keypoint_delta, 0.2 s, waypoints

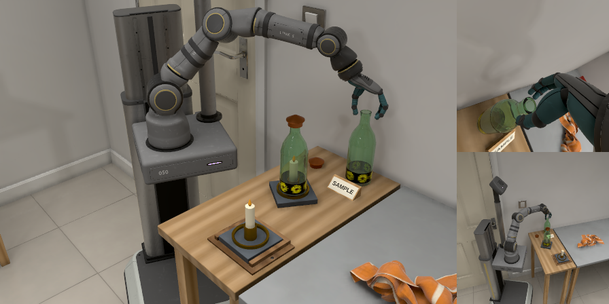R 352 561 1171, 0 100 1, 92 1 -39, 44, tips 13 10 105, 20 67 105, 5 67 105. Base. Camera 774, -2 50 87, 100 4 0

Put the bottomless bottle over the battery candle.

R499508500510501497495500503t500504500i500495500m500495500 B500500500
